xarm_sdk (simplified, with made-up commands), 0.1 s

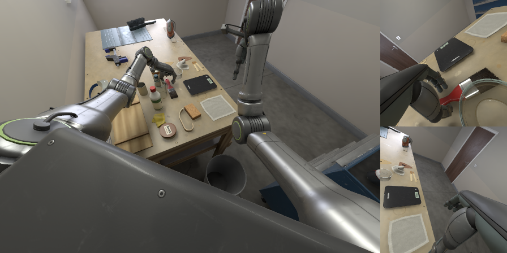R 709 22 305, 0 0 -100, 100 0 0, 114, tips 18 -13 147, 25 124 148, 5 125 149, -15 125 145, -33 123 122. L 797 463 33, 0 0 -100, -72 69 0, 41, tips 18 -26 148, 28 -85 149, 8 -86 149, -12 -48 79, -25 -46 71. Camera 123 29 652, 50 20 -84, 36 -93 0
right.set_servo_cartesian([708.9, 22.0, 305.0, -179.9, 0.1, 90.0])
right.set_gripper_position(850)
right.move_thumb(17.7, -12.6, 147.0)
right.move_index(25.1, 124.1, 148.4)
right.move_middle(4.7, 124.6, 149.1)
right.move_ring(-14.9, 125.1, 144.7)
right.move_little(-33.4, 123.0, 122.4)
left.set_servo_cartesian([796.6, 462.6, 33.2, -179.9, 0.1, -133.8])
left.set_gripper_position(309)
left.move_thumb(18.0, -26.1, 147.7)
left.move_index(28.1, -85.2, 149.1)
left.move_middle(7.5, -85.5, 148.9)
left.move_ring(-11.7, -47.8, 78.8)
left.move_little(-25.4, -46.4, 71.0)

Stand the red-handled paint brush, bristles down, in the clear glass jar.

right.set_servo_cartesian([708.8, 22.0, 305.2, -179.9, 0.0, 89.9])
left.set_servo_cartesian([797.1, 462.4, 26.2, -179.8, 0.2, -133.7])
left.move_thumb(18.0, -25.9, 148.2)
left.move_middle(7.5, -85.1, 149.0)
left.move_ring(-11.8, -47.9, 78.4)
left.move_little(-24.8, -46.4, 71.1)
